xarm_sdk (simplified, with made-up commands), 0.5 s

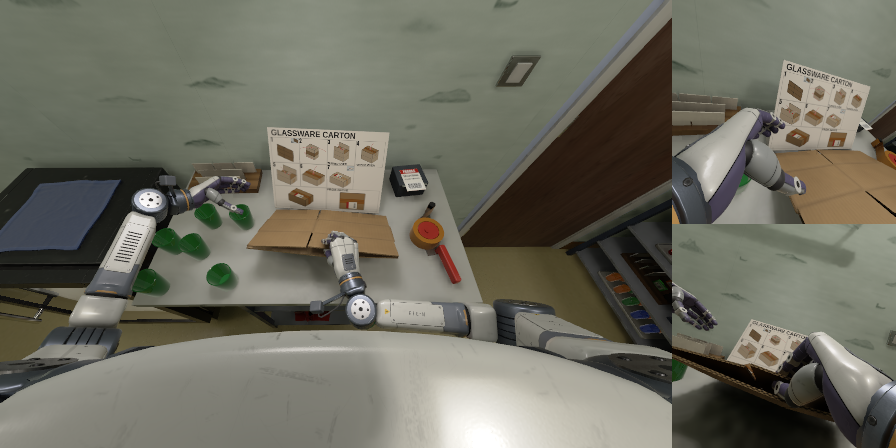R 429 29 164, 70 42 -58, 65 -7 75, 0, tips 15 30 123, 20 44 123, 4 45 124, -12 46 121, -28 49 109. L 562 288 199, 2 -83 -56, -100 -2 0, 89, tips 15 6 124, 21 -99 125, 4 -99 125, -12 -99 122, -28 -99 105. Base. Head 0 57. Camera 119 0 735, 54 0 -84, 0 -100 0
right.set_servo_cartesian([428.7, 29.1, 164.1, 127.4, -18.7, 106.8])
right.set_gripper_position(0)
right.move_thumb(15.5, 30.0, 123.2)
right.move_index(20.1, 43.7, 123.2)
right.move_middle(3.7, 45.1, 124.2)
right.move_ring(-12.2, 46.0, 120.8)
right.move_little(-27.8, 49.3, 109.3)
left.set_servo_cartesian([561.6, 288.3, 198.7, -179.8, -56.2, -89.0])
left.set_gripper_position(791)
left.move_thumb(15.3, 5.6, 124.2)
left.move_index(21.2, -98.6, 125.5)
left.move_middle(4.1, -98.8, 125.0)
left.move_ring(-12.3, -99.2, 121.6)
left.move_little(-28.2, -99.0, 105.1)
base.move(0.0, 0.0, 0.0)
head.move(0.0, 57.3)

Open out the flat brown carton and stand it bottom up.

right.set_servo_cartesian([483.3, -2.6, 222.2, 147.4, -25.3, 105.5])
right.move_thumb(16.4, 43.5, 119.1)
right.move_index(20.0, 36.6, 120.2)
right.move_middle(4.3, 42.2, 122.6)
right.move_ring(-12.1, 45.3, 121.0)
right.move_little(-27.8, 50.0, 109.3)
left.set_servo_cartesian([561.8, 288.2, 198.7, -179.8, -56.2, -89.0])
left.move_index(21.2, -97.9, 125.5)
left.move_middle(4.1, -99.0, 125.0)
left.move_ring(-12.3, -99.4, 121.5)
left.move_little(-28.1, -99.0, 105.1)
head.move(0.1, 57.3)
